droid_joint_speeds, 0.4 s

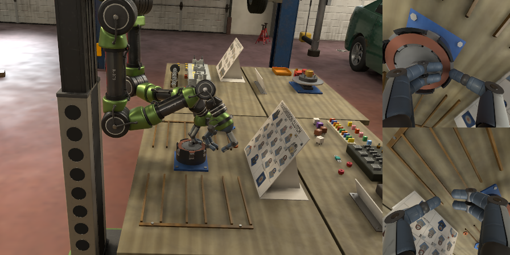R joints -2 -8 126 -20 -83 -152, 448 -244 1007, 0 0 -100, -87 50 0, 19, tips 0 -18 130, 12 17 131, -12 18 131. L joints -41 -6 108 -36 -84 -117, 402 26 907, -1 0 -100, 92 40 -1, 12, tips 0 13 129, 12 -15 131, -12 -16 130. Torso joints 735. Base. Camera 295 -1529 1650, 3 92 -40, 100 -1 5

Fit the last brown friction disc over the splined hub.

[0.00, 0.00, 0.00, 0.00, 0.00, 0.00, 0.85, 0.000, 0.000, 0.000, 0.000, 0.000, 0.000, 0.000, 0.000, 0.000, 0.00, 0.04, 0.22, 0.01, -0.21, -0.16, 0.89, 0.000, 0.005, 0.000, 0.000, 0.000, 0.000, 0.000, 0.005, 0.000, 0.000, 0.000, 0.000, 0.000]
